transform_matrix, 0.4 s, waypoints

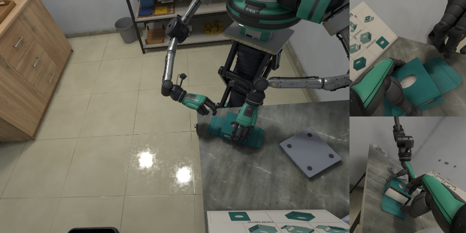R 429 42 83, -14 57 -81, -18 79 58, 35, tips 15 22 125, 24 72 126, 6 72 125, -10 41 66, -22 39 60. L 402 172 39, 8 -11 -99, -96 -29 -5, 96, tips 16 25 115, 21 -111 122, 4 -106 125, -13 -105 121, -28 -106 101. Base. Camera 854 318 834, -35 -43 -83, -65 75 -12
right matrix: -0.974 -0.184 -0.135 0.429 -0.229 0.791 0.567 0.042 0.002 0.583 -0.813 0.083; gripper: 0.035; thumb: 0.015 0.022 0.125; index: 0.024 0.072 0.126; middle: 0.006 0.072 0.125; ring: -0.010 0.041 0.066; little: -0.022 0.039 0.060
left matrix: 0.284 -0.955 0.082 0.402 -0.950 -0.292 -0.111 0.172 0.130 -0.046 -0.990 0.039; gripper: 0.096; thumb: 0.016 0.025 0.115; index: 0.021 -0.111 0.122; middle: 0.004 -0.106 0.125; ring: -0.013 -0.105 0.121; little: -0.028 -0.106 0.101
base: 0.000 0.000 0.000

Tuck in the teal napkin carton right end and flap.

right matrix: -0.973 -0.177 -0.147 0.423 -0.230 0.754 0.616 0.065 0.002 0.633 -0.774 0.045; index: 0.024 0.071 0.125; little: -0.021 0.039 0.060
left matrix: 0.228 -0.971 0.074 0.398 -0.965 -0.235 -0.115 0.195 0.129 -0.045 -0.991 0.057; thumb: 0.014 0.019 0.118; index: 0.021 -0.102 0.125; middle: 0.004 -0.105 0.125; ring: -0.012 -0.102 0.122
